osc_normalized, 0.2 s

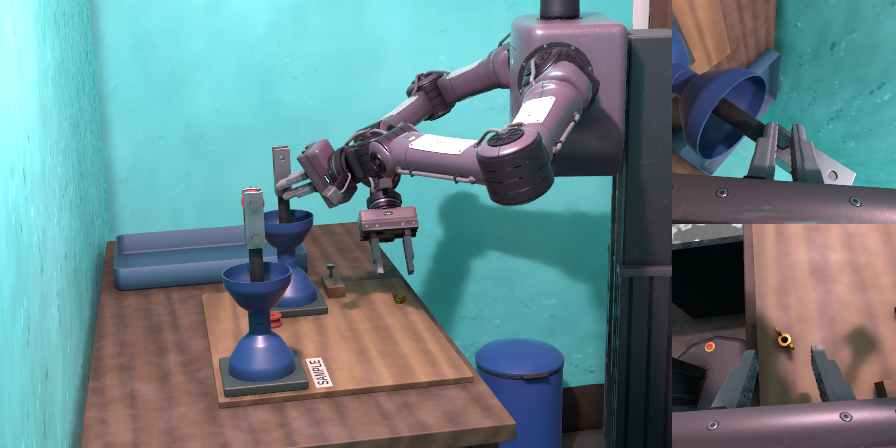R 359 41 68, -16 65 -74, 97 23 -1, 48. L 546 129 248, 83 -42 -38, 48 16 86, 12. Base. Camera 259 1987 683, 10 -96 -26, -99 -10 -3

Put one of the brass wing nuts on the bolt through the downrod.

[-0.005, 0.012, -0.014, 0.000, 0.000, 0.000, 0.12, 0.000, 0.000, 0.000, 0.000, 0.000, 0.000, 1.00, 0.000, 0.000, 0.000]
